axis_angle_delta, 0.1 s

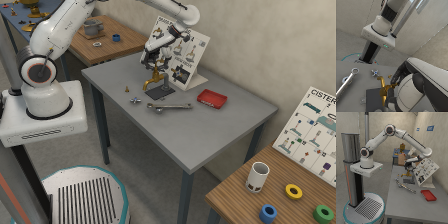R 538 148 981, -5 1 -100, -96 27 5, 5, tips 25 45 154, 26 80 157, 9 62 104, -14 57 93, -30 56 83. Base. Camera 223 -875 1570, 28 73 -62, 94 -33 4

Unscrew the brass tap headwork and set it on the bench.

position: 0.0 -0.1 0.0; rotation: 0.00 0.00 1.00 19.5; gripper: 0.0; thumb: 0.0 0.8 -0.3; index: 0.1 -0.7 -0.4; middle: 0.0 0.0 -0.5; ring: 0.0 0.0 -0.4; little: 0.1 0.1 -0.4
base: 0.0 0.0 0.0
